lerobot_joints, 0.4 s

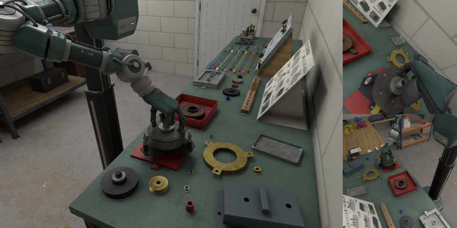R joints 87 83 -119 126 36 -39 58, 424 -271 111, -1 1 -100, 98 19 -1, 73, tips 15 3 124, 24 91 126, 6 90 126, -10 40 66, -22 40 58. Torso joints 825. Base. Camera 713 -848 534, -37 78 -51, 91 42 -2
{"j1.pos": 86.8, "j2.pos": 83.3, "j3.pos": -119.0, "j4.pos": 125.7, "j5.pos": 35.6, "j6.pos": -38.6, "j7.pos": 58.2, "grip.pos": 76, "thumb_x.pos": 14.7, "thumb_y.pos": 2.7, "thumb_z.pos": 124.0, "index_x.pos": 24.0, "index_y.pos": 90.6, "index_z.pos": 125.6, "middle_x.pos": 6.1, "middle_y.pos": 89.9, "middle_z.pos": 125.6, "ring_x.pos": -10.3, "ring_y.pos": 40.0, "ring_z.pos": 66.0, "little_x.pos": -21.7, "little_y.pos": 39.8, "little_z.pos": 58.4, "t1.pos": 824.8, "forward.pos": 0.0, "left.pos": 0.0, "turn_left.pos": 0.0}

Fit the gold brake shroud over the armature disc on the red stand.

{"j1.pos": 87.8, "j2.pos": 84.2, "j3.pos": -118.2, "j4.pos": 126.6, "j5.pos": 38.0, "j6.pos": -39.6, "j7.pos": 56.1, "grip.pos": 76, "thumb_x.pos": 14.8, "thumb_y.pos": 2.8, "thumb_z.pos": 124.1, "index_x.pos": 24.0, "index_y.pos": 90.4, "index_z.pos": 125.8, "middle_x.pos": 6.2, "middle_y.pos": 90.1, "middle_z.pos": 125.7, "ring_x.pos": -10.3, "ring_y.pos": 40.0, "ring_z.pos": 66.2, "little_x.pos": -21.3, "little_y.pos": 38.8, "little_z.pos": 59.7, "t1.pos": 824.8, "forward.pos": 0.0, "left.pos": 0.0, "turn_left.pos": 0.0}
